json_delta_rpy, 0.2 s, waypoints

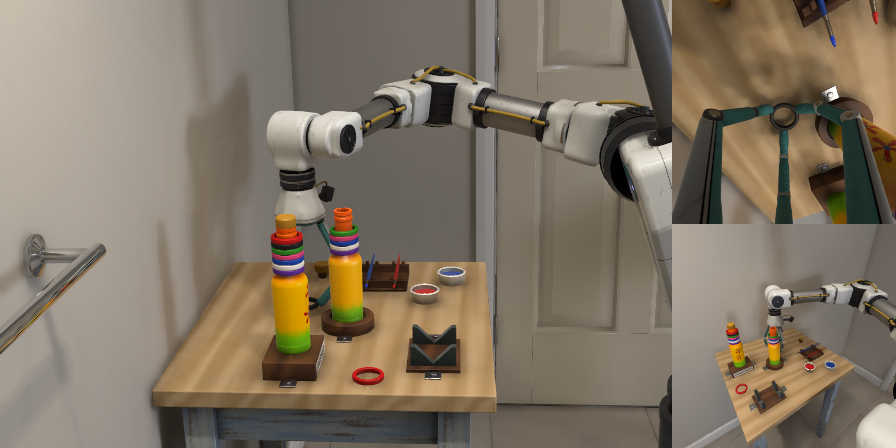R 672 -61 23, 0 -1 -100, -57 82 0, 41, tips 0 -26 199, 23 13 199, -25 14 199. Camera 337 1419 636, 17 -94 -30, -98 -17 -5

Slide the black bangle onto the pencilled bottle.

{"arm": {"position": {"x": -4.3, "y": 3.5, "z": 55.7}, "grip": 0.15, "thumb": {"thumb_x": 0.0, "thumb_y": 10.8, "thumb_z": -2.5}, "index": {"index_x": -15.2, "index_y": -8.7, "index_z": -4.5}, "middle": {"middle_x": 15.2, "middle_y": -8.6, "middle_z": -4.6}}}
